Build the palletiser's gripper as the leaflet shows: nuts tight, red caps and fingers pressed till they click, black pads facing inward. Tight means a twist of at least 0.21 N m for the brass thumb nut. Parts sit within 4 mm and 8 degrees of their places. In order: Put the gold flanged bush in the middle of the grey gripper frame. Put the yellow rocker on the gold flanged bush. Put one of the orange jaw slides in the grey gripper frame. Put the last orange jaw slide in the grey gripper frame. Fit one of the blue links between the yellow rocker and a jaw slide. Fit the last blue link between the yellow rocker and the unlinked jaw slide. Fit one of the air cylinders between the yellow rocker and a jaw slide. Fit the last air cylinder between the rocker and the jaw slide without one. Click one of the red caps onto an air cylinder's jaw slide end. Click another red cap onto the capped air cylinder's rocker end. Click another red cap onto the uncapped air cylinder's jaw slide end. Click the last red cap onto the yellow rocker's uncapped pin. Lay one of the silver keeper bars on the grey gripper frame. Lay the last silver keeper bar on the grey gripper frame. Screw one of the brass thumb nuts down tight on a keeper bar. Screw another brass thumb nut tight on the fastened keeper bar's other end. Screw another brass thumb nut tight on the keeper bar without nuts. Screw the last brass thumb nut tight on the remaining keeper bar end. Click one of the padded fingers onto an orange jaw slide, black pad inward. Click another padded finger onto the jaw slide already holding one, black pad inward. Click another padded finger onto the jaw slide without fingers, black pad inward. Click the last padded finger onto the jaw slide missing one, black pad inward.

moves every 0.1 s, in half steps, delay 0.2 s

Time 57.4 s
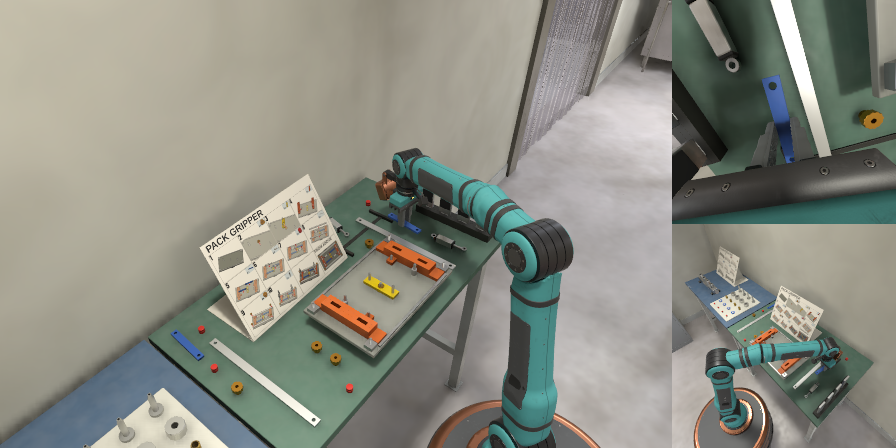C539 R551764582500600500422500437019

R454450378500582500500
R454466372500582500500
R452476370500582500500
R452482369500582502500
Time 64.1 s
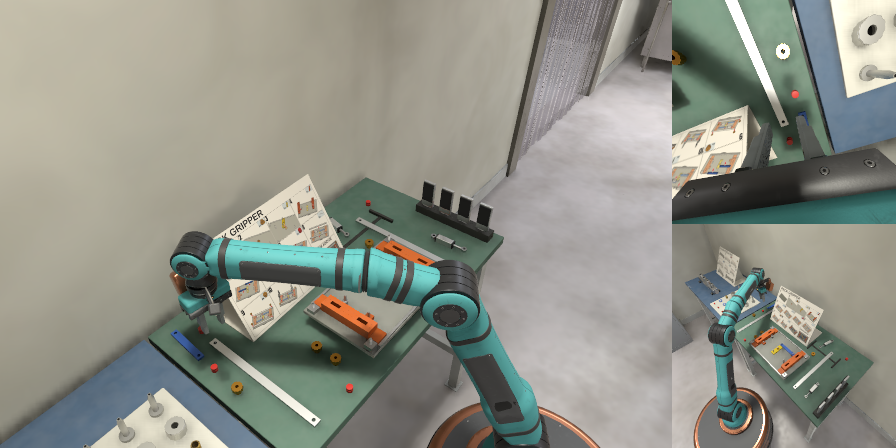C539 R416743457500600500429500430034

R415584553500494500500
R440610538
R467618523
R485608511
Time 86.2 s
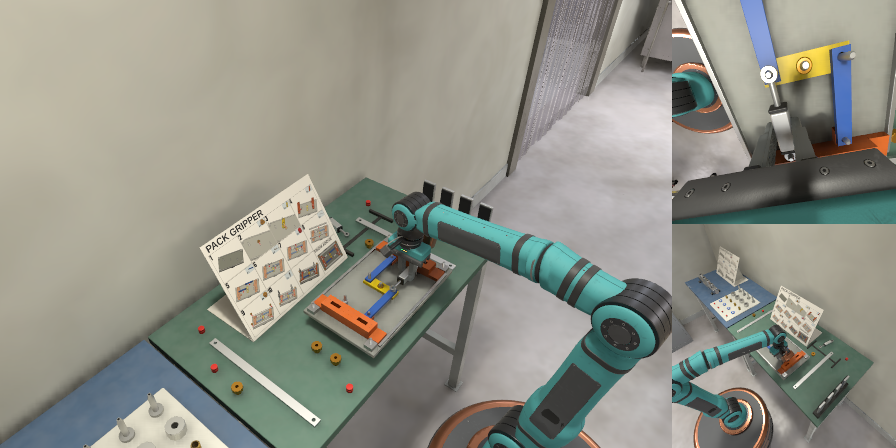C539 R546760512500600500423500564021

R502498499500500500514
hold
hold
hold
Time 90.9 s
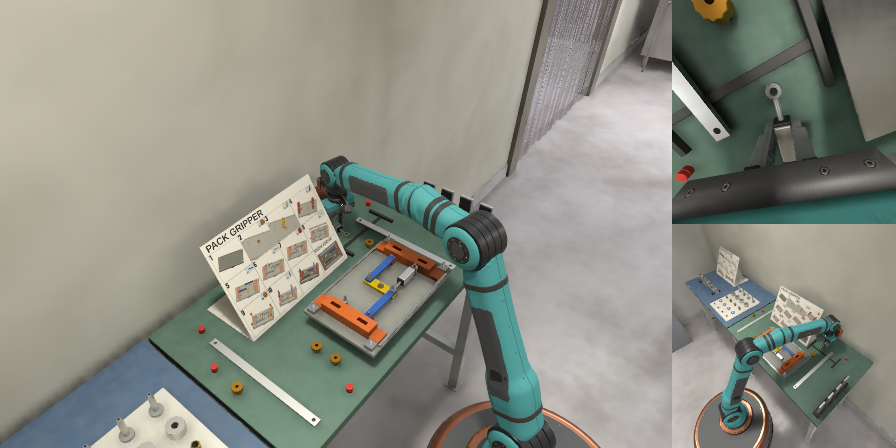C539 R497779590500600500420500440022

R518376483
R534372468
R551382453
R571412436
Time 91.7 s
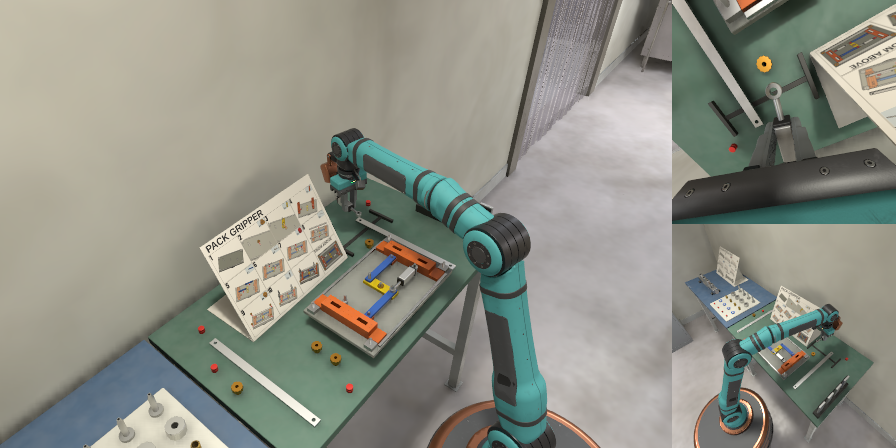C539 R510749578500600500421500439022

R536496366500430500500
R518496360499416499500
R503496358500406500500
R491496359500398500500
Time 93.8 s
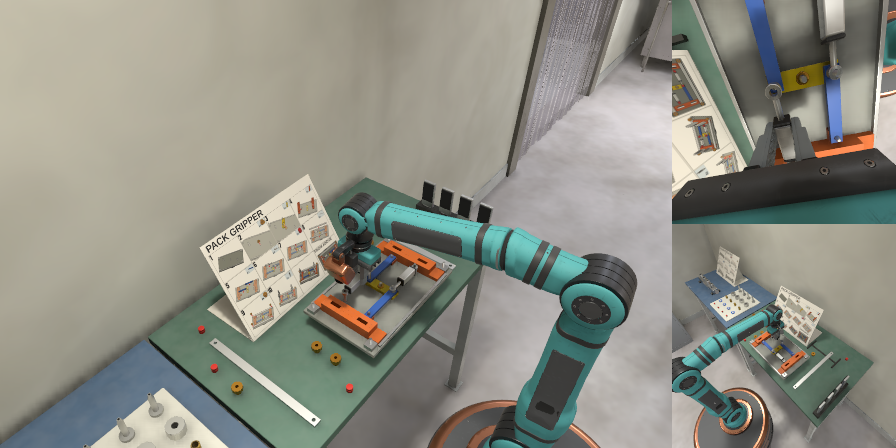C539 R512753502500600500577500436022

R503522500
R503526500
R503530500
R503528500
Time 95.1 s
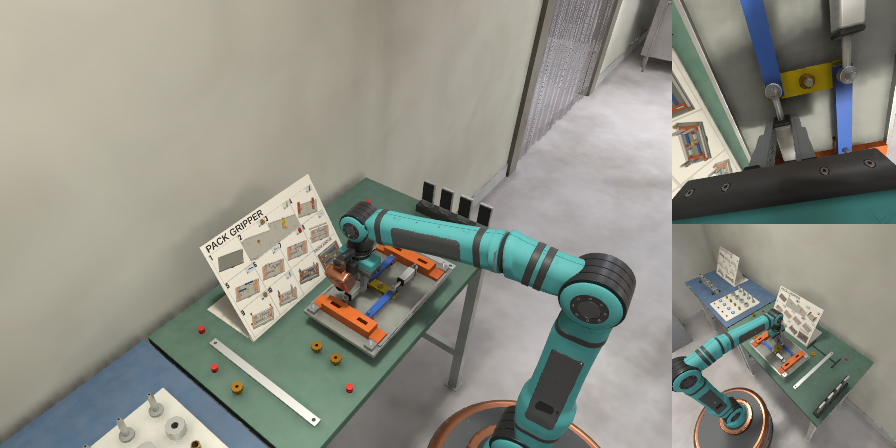C539 R512760503499600499578500437036

R502484499
R502460499
R500434487
R498414463
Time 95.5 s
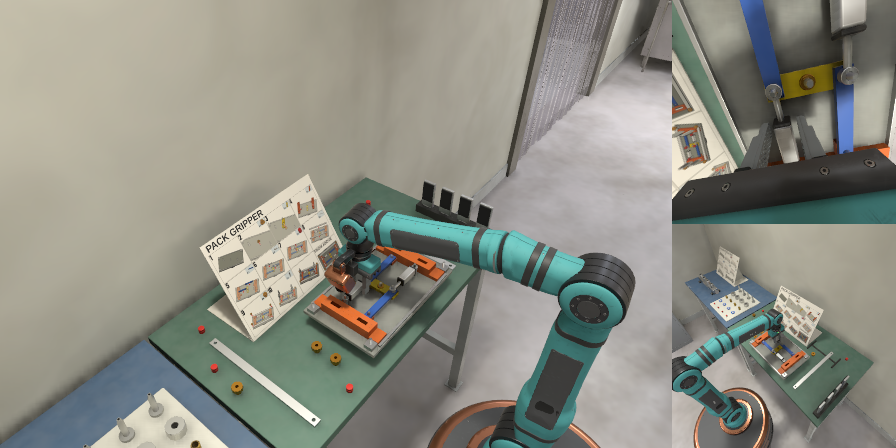C539 R512760503500600500578500437036

R494414430
R491430397
R487452374
R484472361
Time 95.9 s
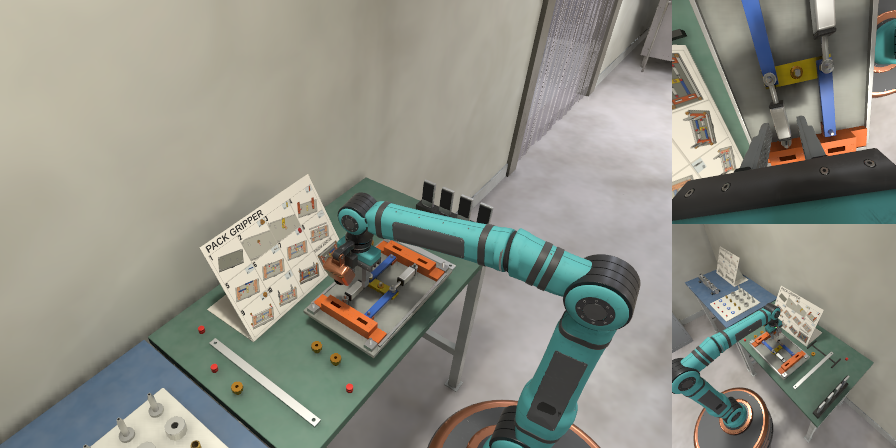C539 R511747496500600500578500437036

R485486355
R485494355
R487500354
R485506355
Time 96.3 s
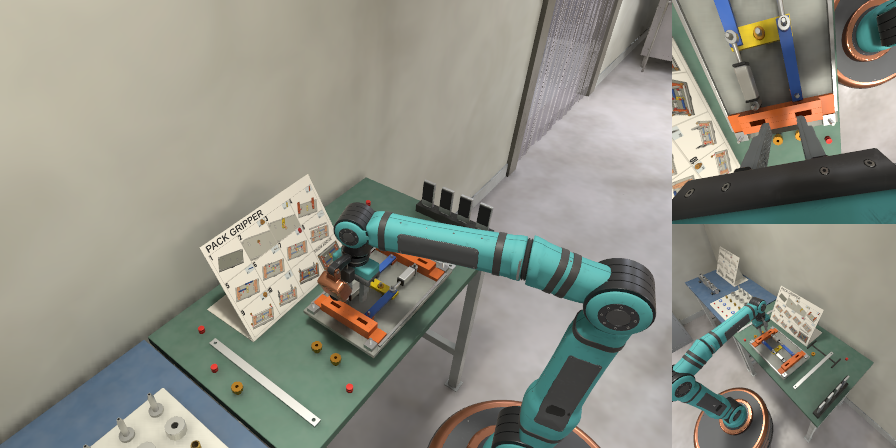C539 R508742473500600501578500437036

R486524359
R487548366
R490578387497502500500
R492604414
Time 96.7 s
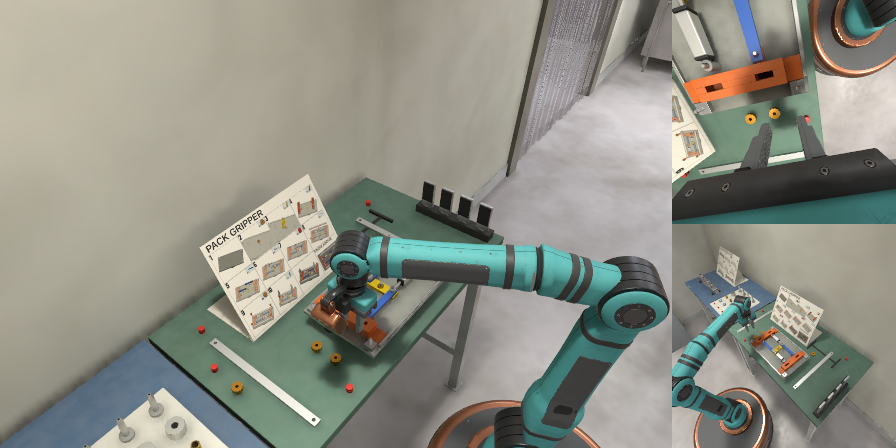C539 R506744449500600501578500437036

R496618444
R499614470
R501590486
R503556495
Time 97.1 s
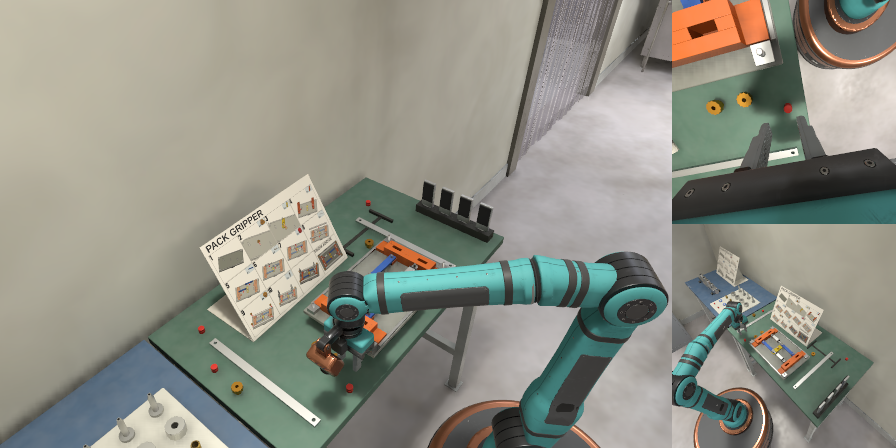C539 R504761435501600501577500436036

R503526497
hold
hold
hold
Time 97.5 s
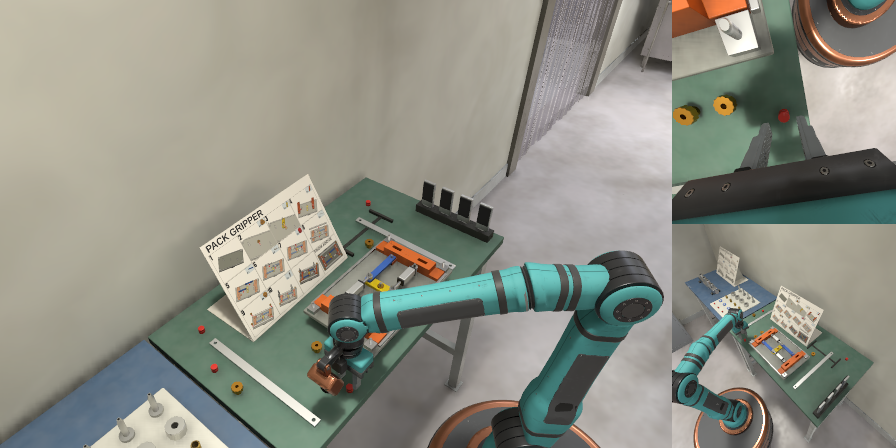C539 R504770434501600500577500436036

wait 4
R503498500
hold
hold
R503516500
R504534502
R504544502
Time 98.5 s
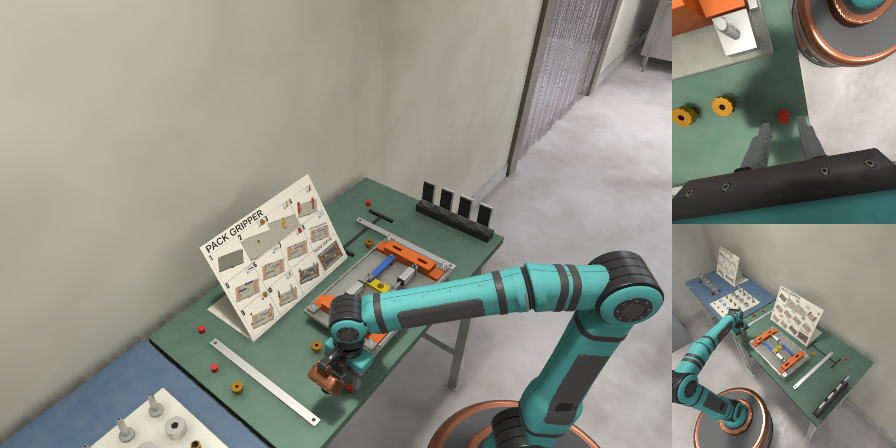C539 R504771434500600500577500436036

R503536500
R503522500
hold
hold
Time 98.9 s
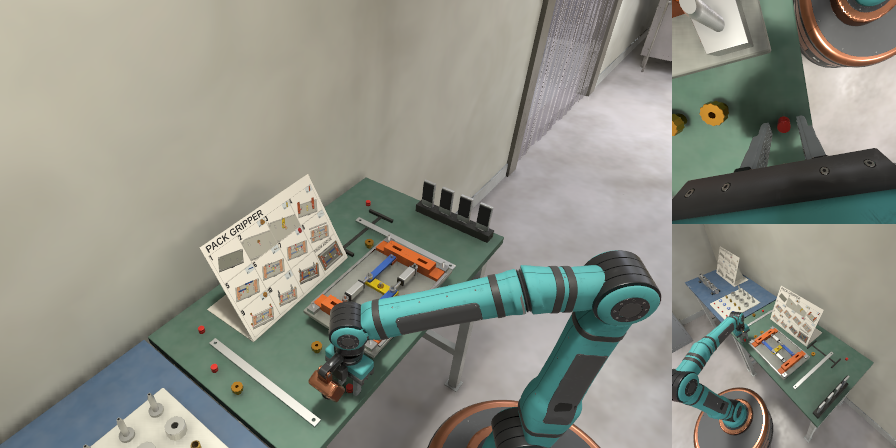C539 R504778434501600500577499436036

hold
R502498499501500502491
hold
hold
hold
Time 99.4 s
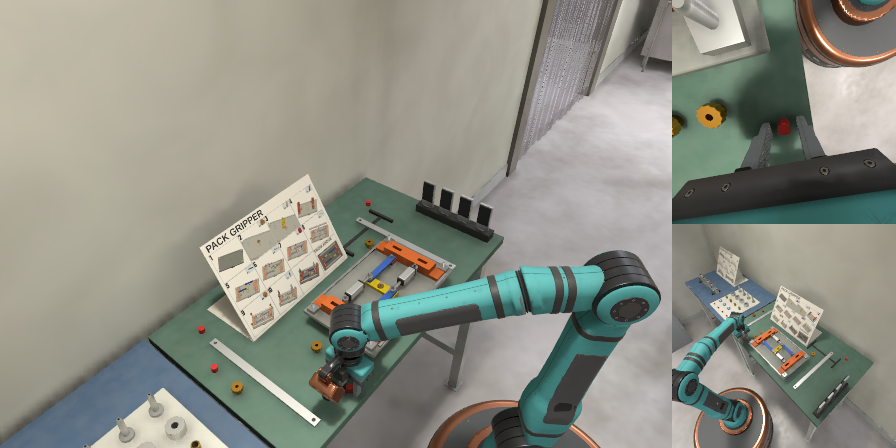C539 R504778434500600500577500436027

R501498502500500500480
hold
hold
hold
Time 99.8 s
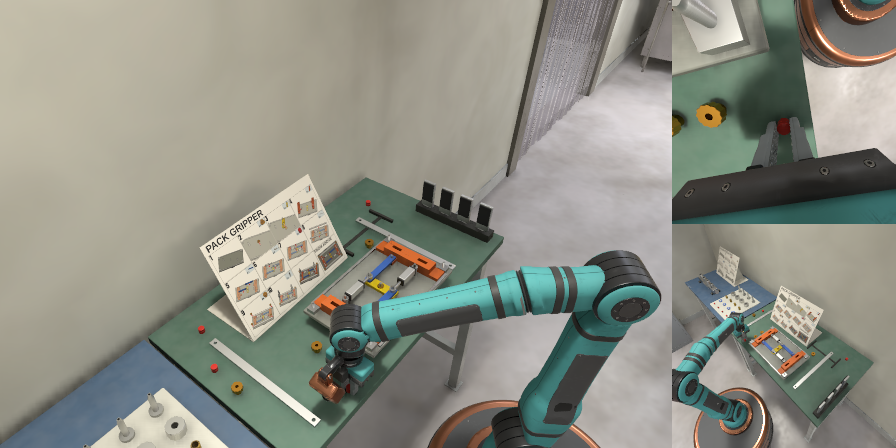C539 R504778434500600501577500436017

R503492500
R503468503
R502440509
R500414531
R500404557
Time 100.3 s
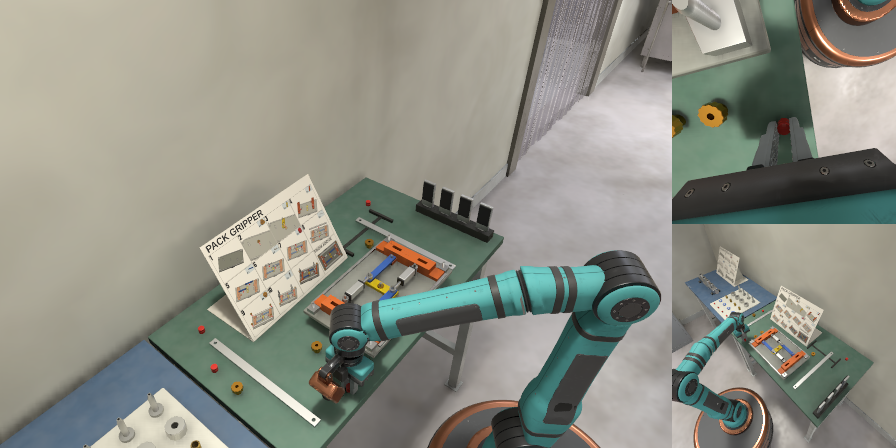C539 R504776435500600500577500436016

R499408584
R499422605
R499440618500500500500
R498452626
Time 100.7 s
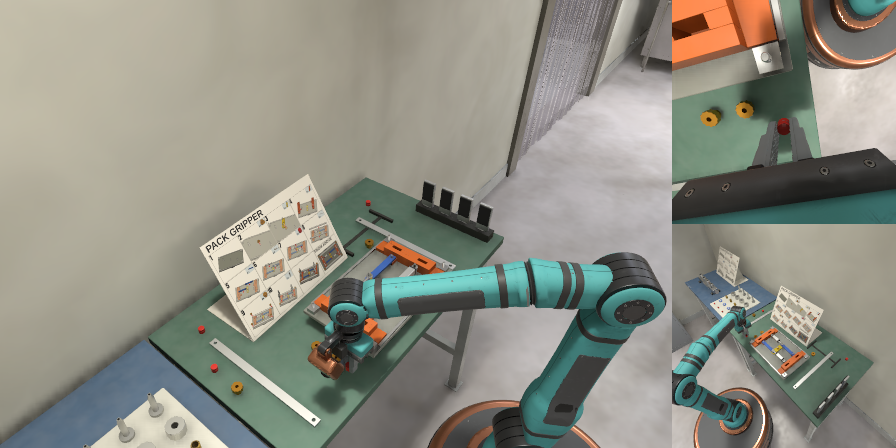C539 R504761445500600500577500436016

R498462629
R497466632
R497472632
R498476629
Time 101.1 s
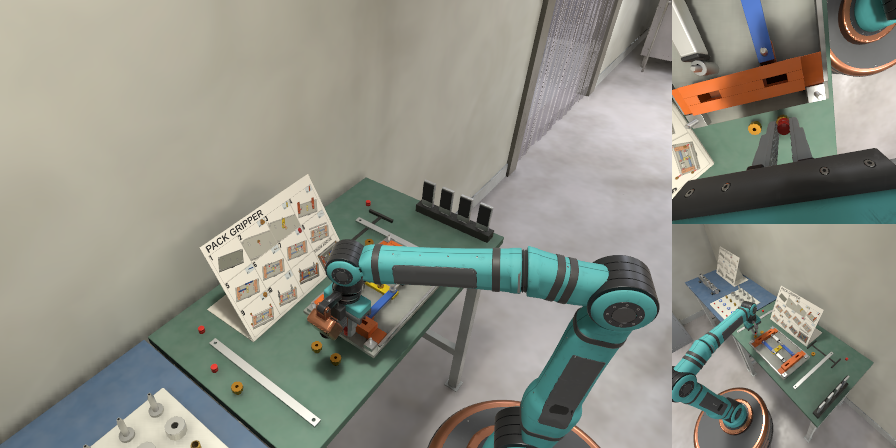C539 R503753465500600499577500436016

R498488613
R500500591
R500506557
R502506527
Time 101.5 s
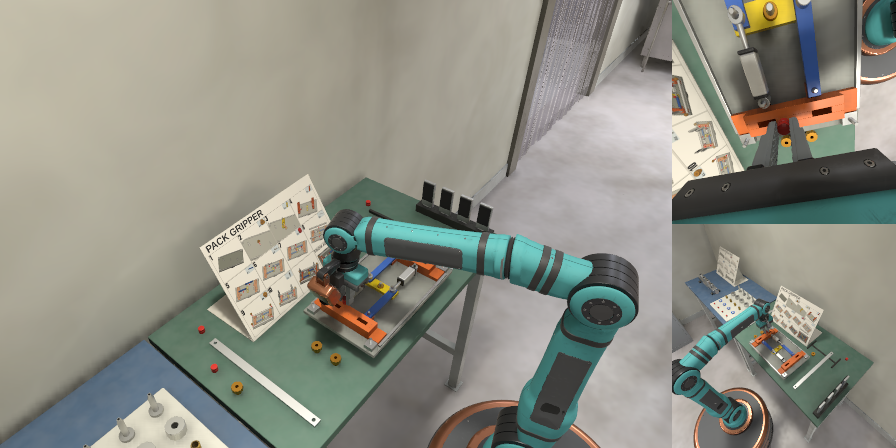C539 R503750486500600499577500436016

hold
hold
hold
R502502499
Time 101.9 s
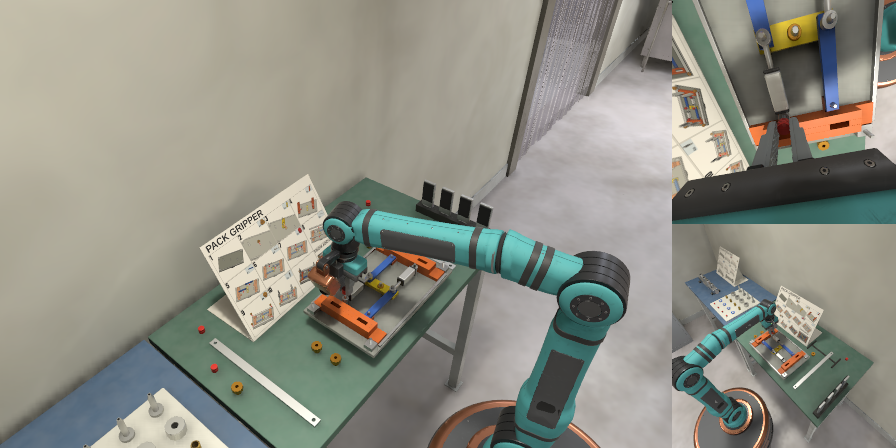C539 R502751491500600500577500436016

R500506497
R500512497
R502516499
R503520500
R503520500
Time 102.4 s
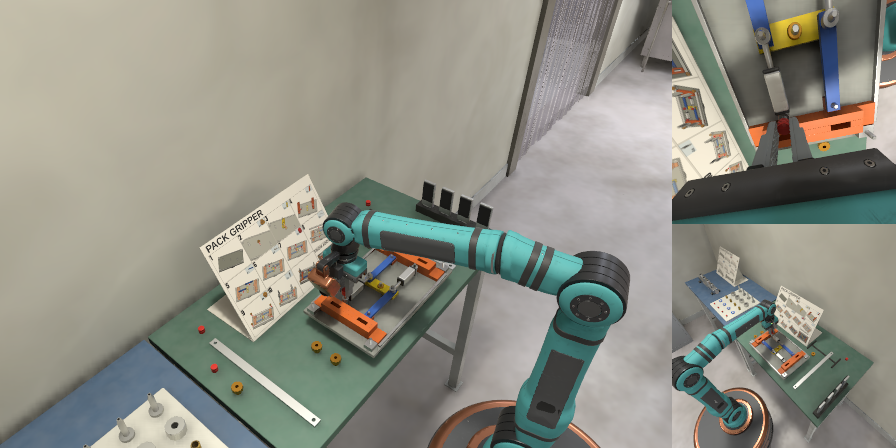C539 R502752491500600500577500436016

R503520500
R502518499
hold
hold
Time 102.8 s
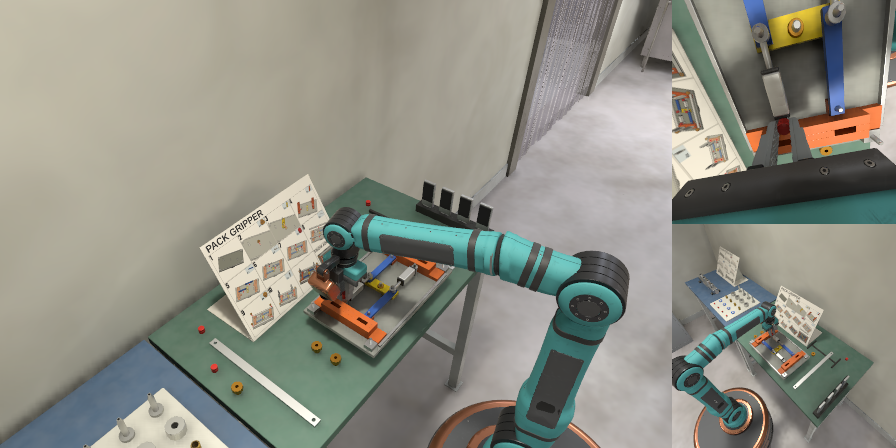C539 R502755491500600500577500436016

R503504500
R503494500
hold
R503492500
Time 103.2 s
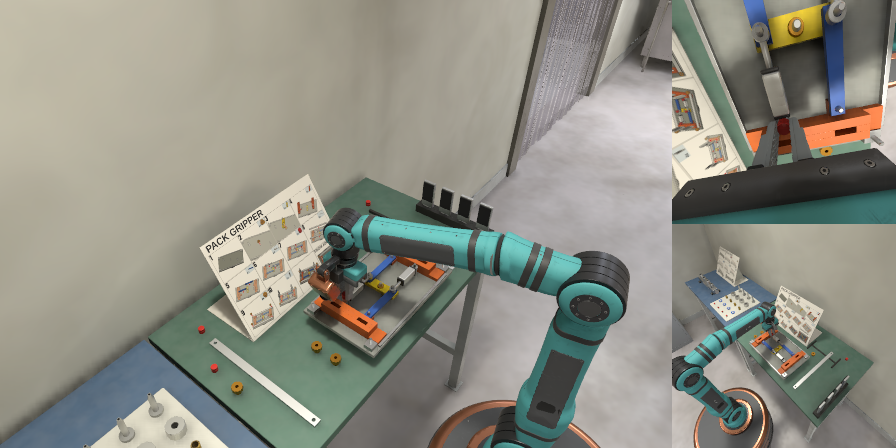C539 R502755491500600500577500436016

hold
hold
R503492500500500500512
hold
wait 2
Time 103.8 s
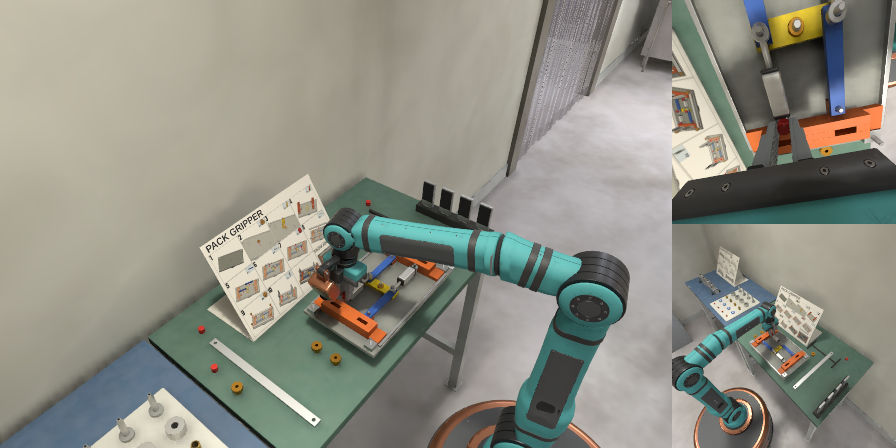C539 R502755491500600500577500436027

R497486497500502500500
R493464495500506500500
R472452485500518500500
R437458469500534500500
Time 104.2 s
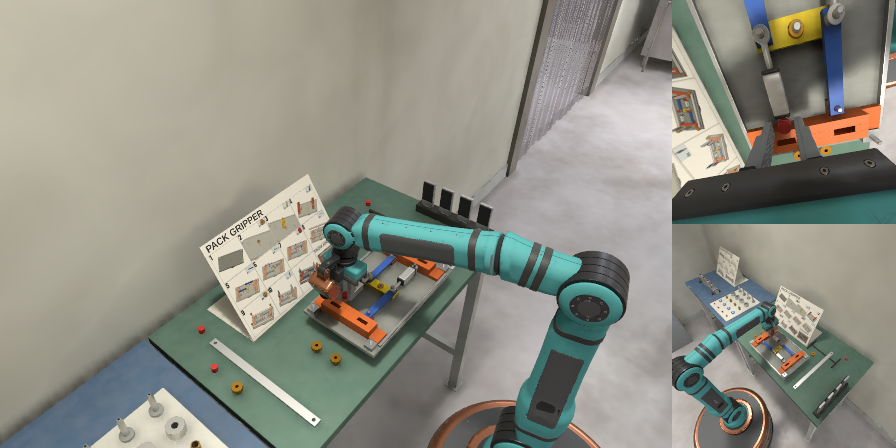C539 R502754491500600500577500436028

R405478453500546500500
R386498444500552500500
R381514441500552500500
R380522440500552500500
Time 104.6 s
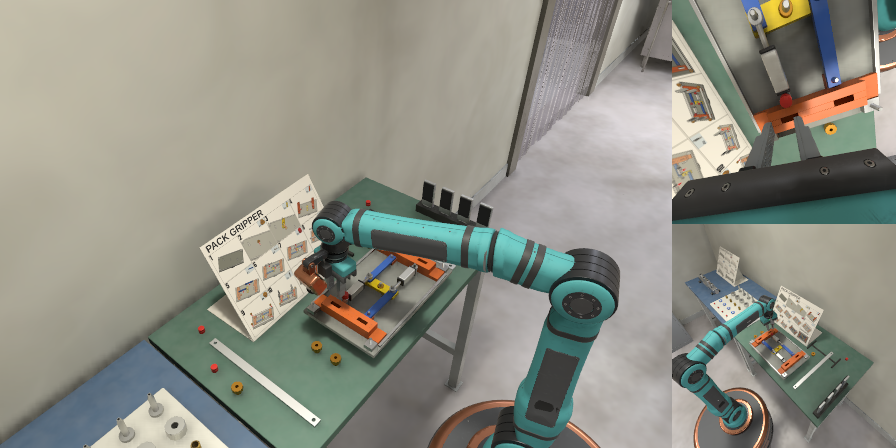C539 R491748486500600500563500422028

R381526441499552502503
R382526441499552502500
R382528441499552502500
R383528442499552502500
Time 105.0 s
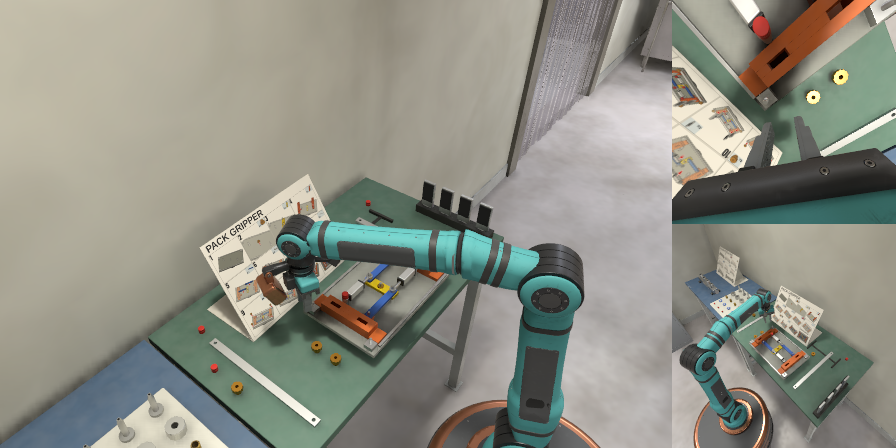C539 R471751476501600500537500407031

R381528441499552502500
R383528441500552502500
R382528441500550502500
R384530442500550500500
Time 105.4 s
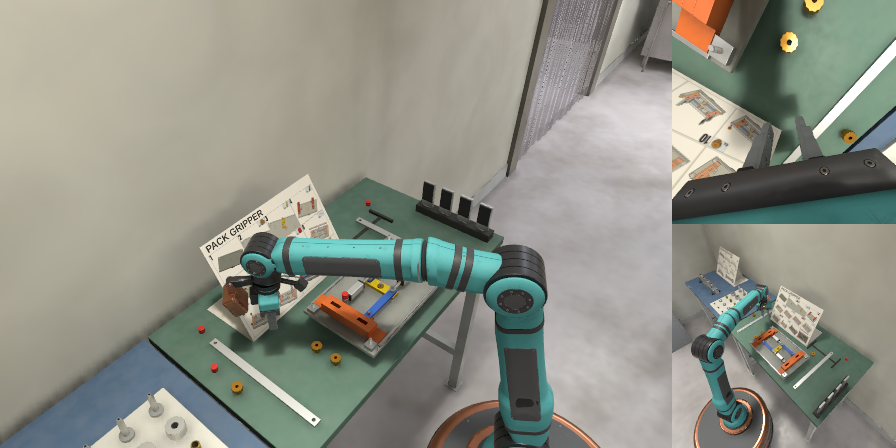C539 R451756466501600500507500400031

R383532443500550500503
R387538445500550502500
R401544450500544502500
R423548461499534502500
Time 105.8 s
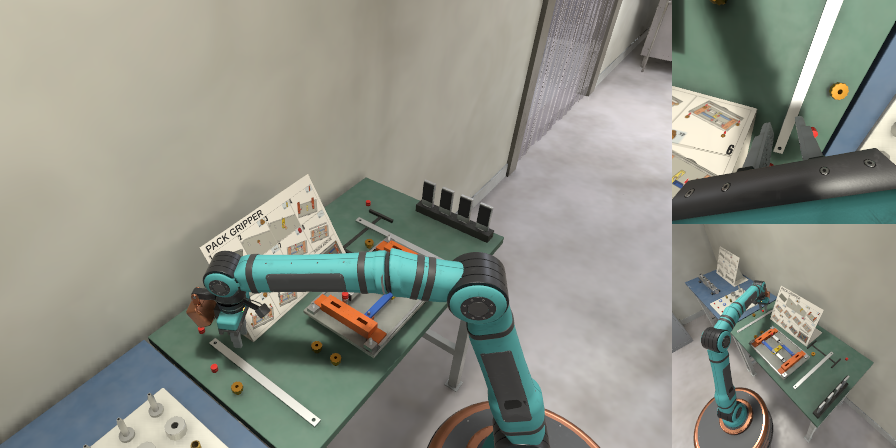C539 R431762457501600500478500403034

R451542474498522501500
R476528488
hold
hold
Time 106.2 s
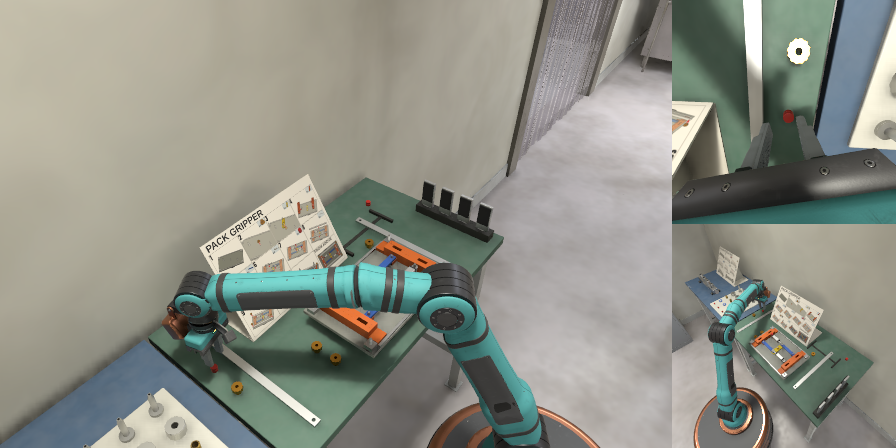C539 R418770450501600500459500409034

R503498501501500502500
hold
hold
hold
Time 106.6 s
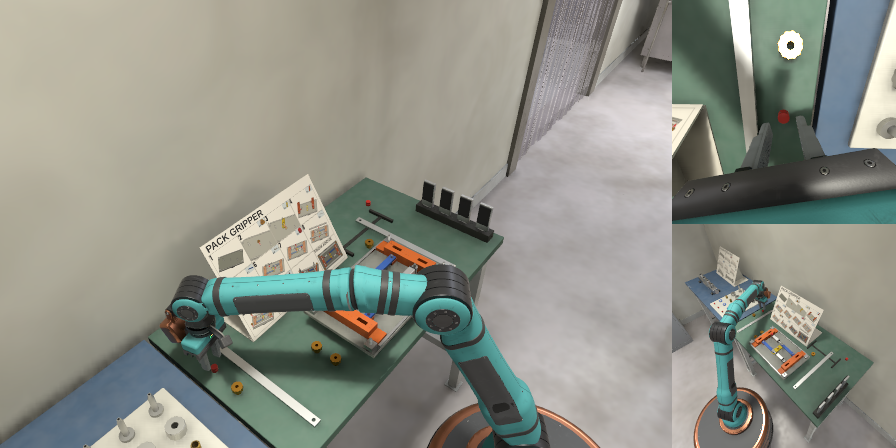C539 R417771450500600500458500409034

R504516498
R504532498
R504540498
R504534500
R504520500
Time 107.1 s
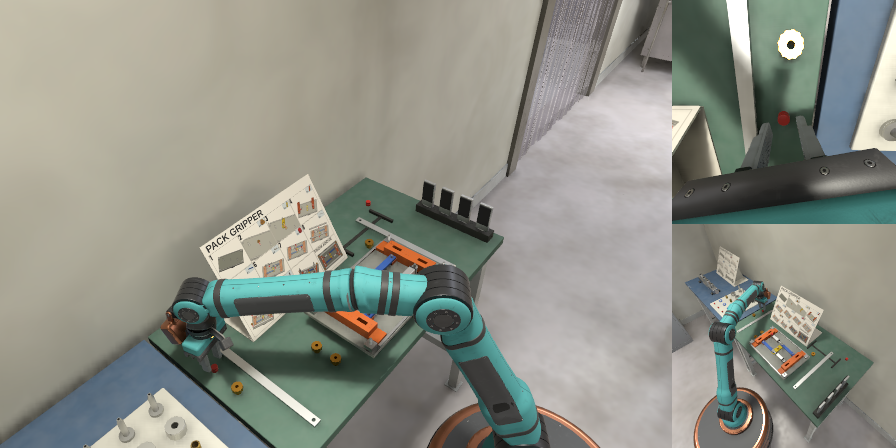C539 R417774450500600500458500409034

hold
hold
hold
R503496501500500500492
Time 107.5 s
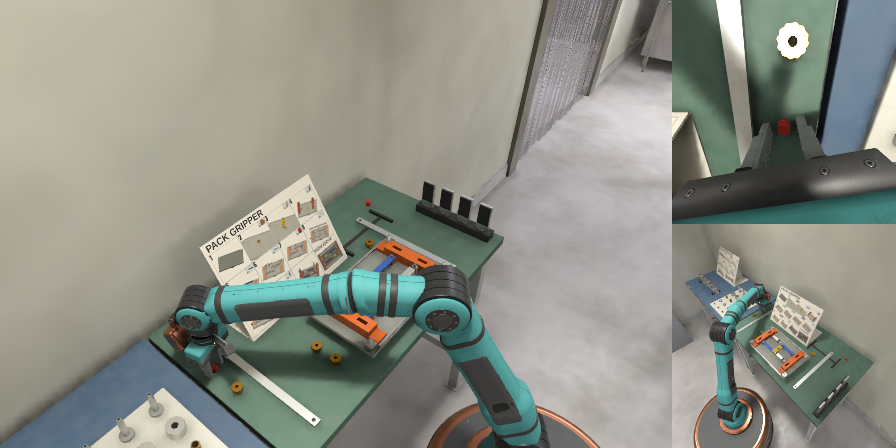C539 R417778450500600500458500409034

hold
hold
hold
R502498499500500500481
hold
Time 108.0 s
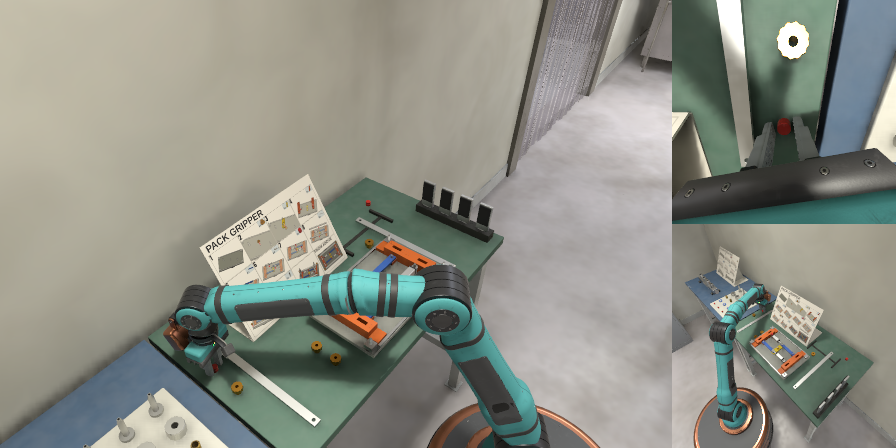C539 R417778450500600500458500409026

hold
hold
R503480501
R503448501
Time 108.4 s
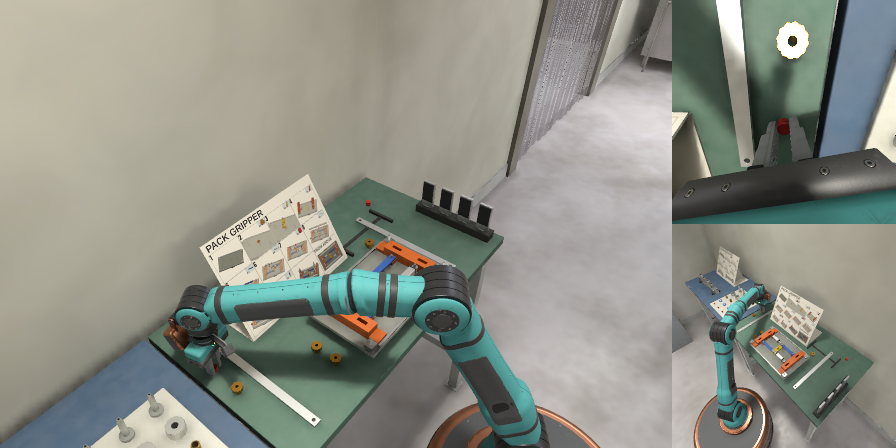C539 R417778450500600500458500409016

R505410502
R511380506
R526368514
R545366526
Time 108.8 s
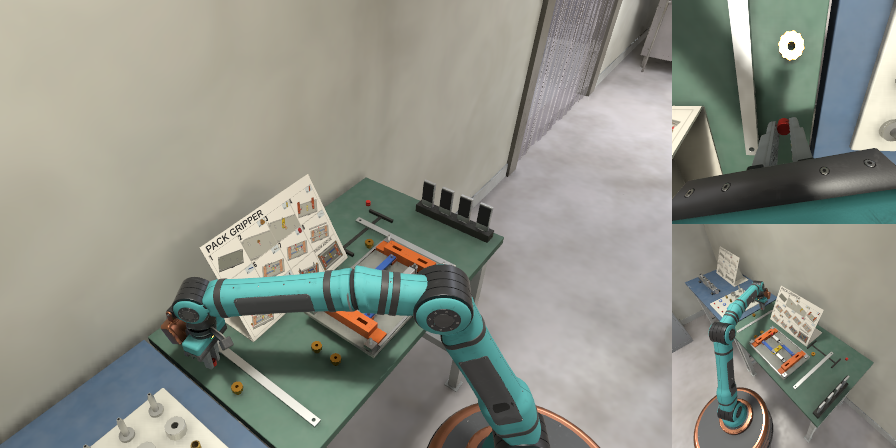C539 R418767450500600500459500409016

R568382539
R588402552
R605428562
R617454570
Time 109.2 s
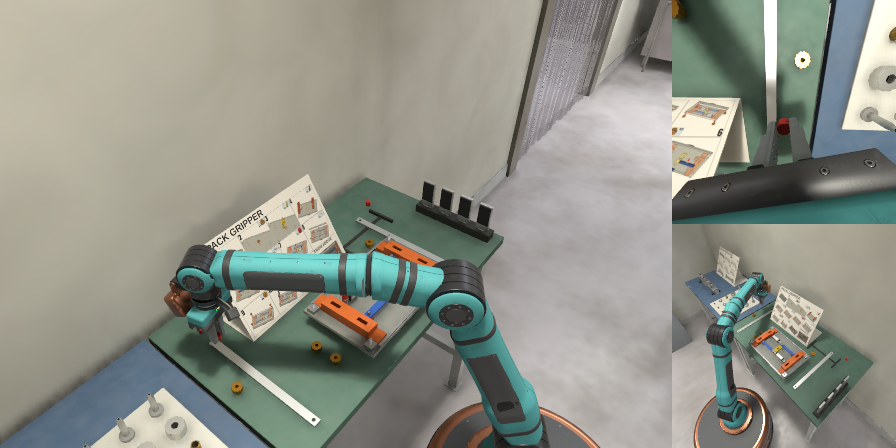C539 R427747456500600500458500409016

R624476573
R626488574
R626494574
R627496576
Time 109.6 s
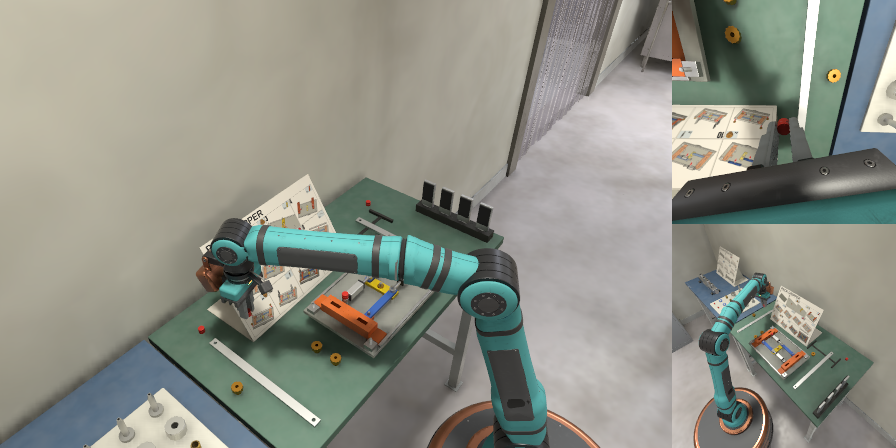C539 R447741468500600500458500409016

R627496576
R627496576
R626496574
R626498574
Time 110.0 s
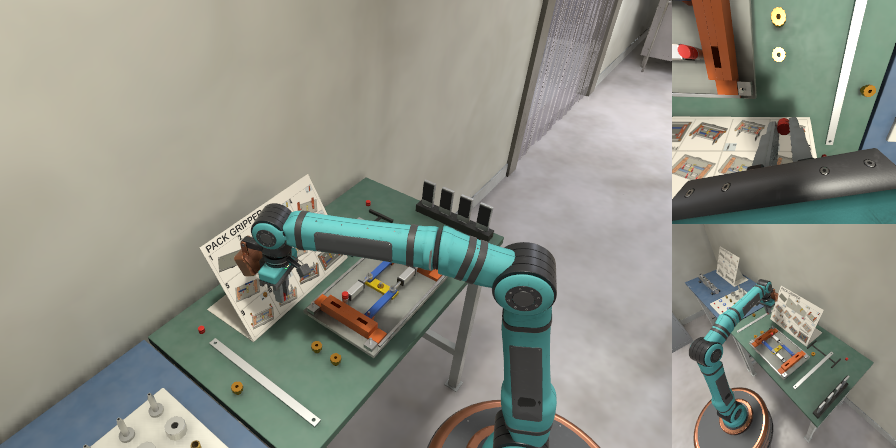C539 R467741480500600500459500409016

R626498574
R627498576
R627498576
R626498574
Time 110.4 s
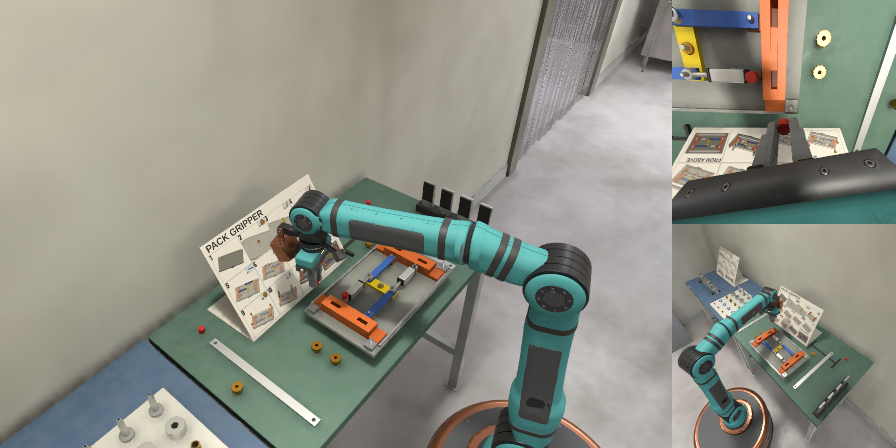C539 R488741493500600500459499409016

R626506574
R624516573
R609532565
R581548549
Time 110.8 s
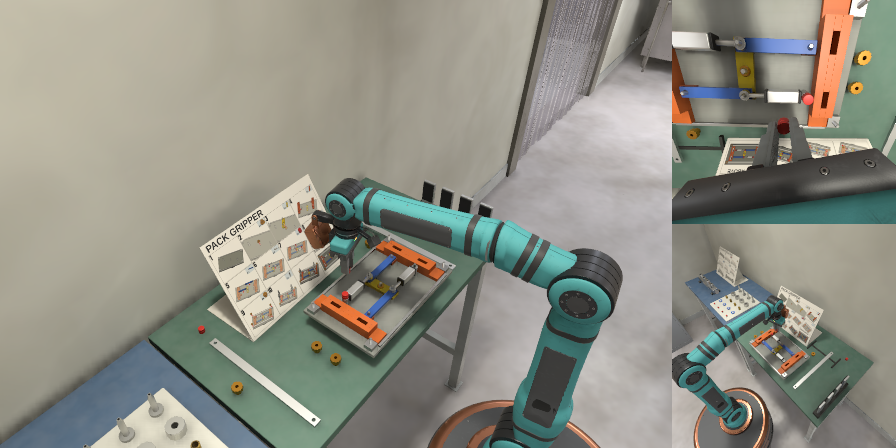C539 R509743506500600499459499409016

R549548530
R524534513
R509516505
hold
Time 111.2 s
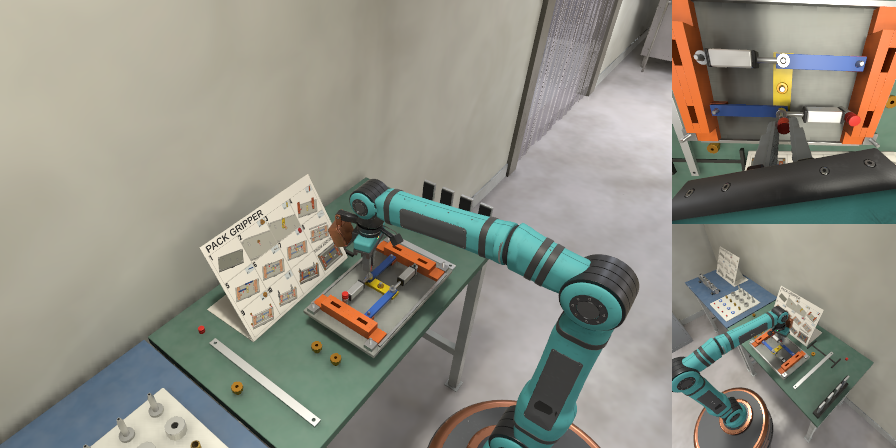C539 R520750512500600500458500409016

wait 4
R501496497
hold
hold
R499500498
R500504500
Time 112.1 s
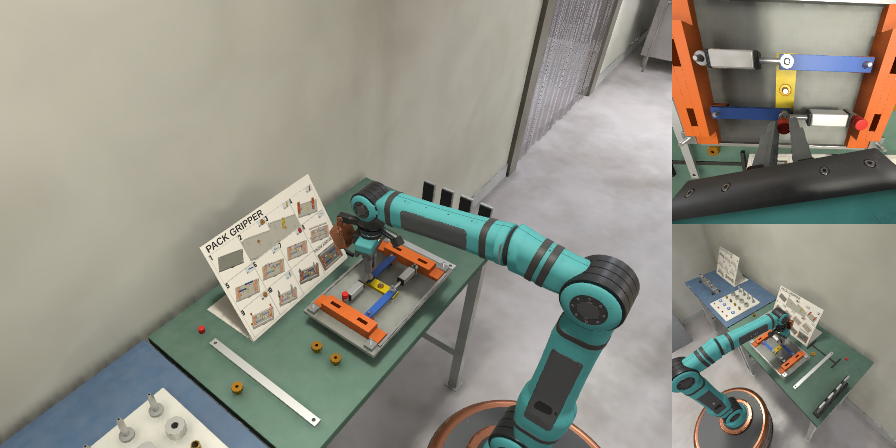C539 R520751512500600500458500409016

R500510500
R502516499
R502518499
R501520497
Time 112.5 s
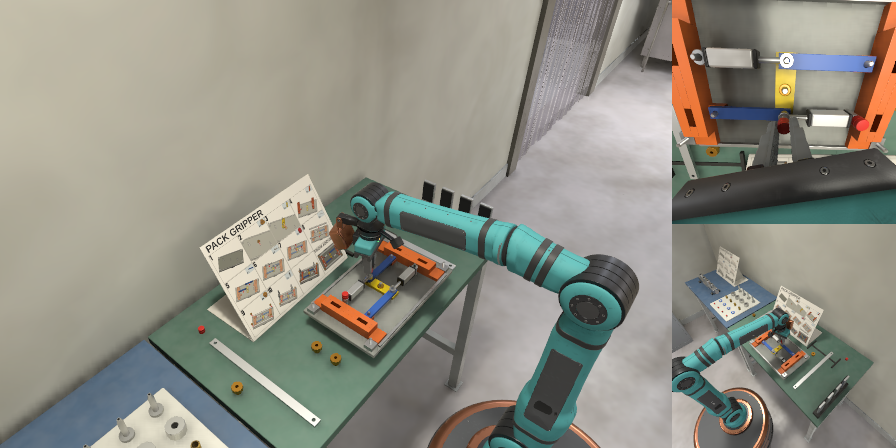C539 R520752512500600500458500409016

R501520497
R501518497
R502514499
R504508498
